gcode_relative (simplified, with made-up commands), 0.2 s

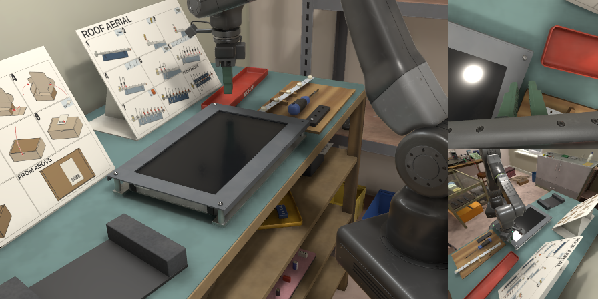R 612 174 95, 0 0 -100, 90 -45 0, 15. Base. Camera -507 599 549, 83 -30 -47, -36 -93 -4

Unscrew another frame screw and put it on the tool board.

G91 G1 X13.7 Y20.1 Z-10.3 A-0.4 B0.2 C-16.9 S14.9
